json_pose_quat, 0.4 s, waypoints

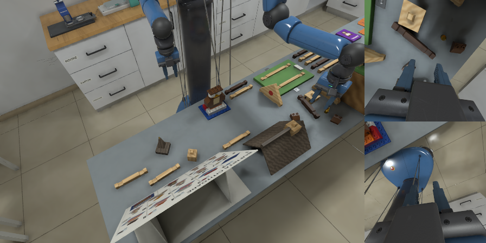R 166 -213 152, 0 0 -100, 0 -100 0, 34. L 495 340 90, 0 -1 -100, 87 49 -1, 44. Base. Camera 892 -285 750, -60 7 -80, 26 96 -11
{"right": {"position": [0.166, -0.213, 0.152], "rotation": [0.000, -1.000, 0.000, -0.001], "gripper": 0.034}, "left": {"position": [0.495, 0.340, 0.090], "rotation": [0.001, 0.506, 0.863, -0.005], "gripper": 0.044}, "base": [0.000, 0.000, 0.000]}

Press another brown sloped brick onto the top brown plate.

{"left": {"position": [0.551, 0.409, 0.057], "rotation": [0.001, 0.488, 0.873, -0.002]}}
